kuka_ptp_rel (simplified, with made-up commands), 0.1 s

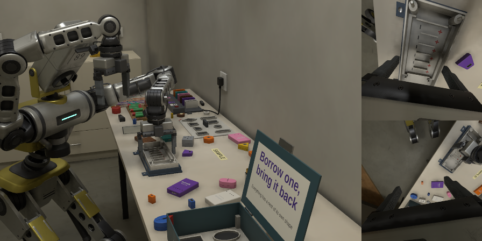R joints 154 13 -125 71 -29 102 -136, 394 -85 1110, 0 0 -100, 0 100 0, 110. L joints 110 45 -101 116 104 -87 24, 380 159 836, 0 1 -100, 71 70 0, 110. Torso joints 230. Base. Camera 1204 -1078 1430, -48 82 -30, 87 50 -3

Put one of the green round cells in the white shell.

L: PTP_REL {A1 1.45, A2 0.00, A3 1.34, A4 -0.80, A5 1.93, A6 -1.90, A7 -0.46}
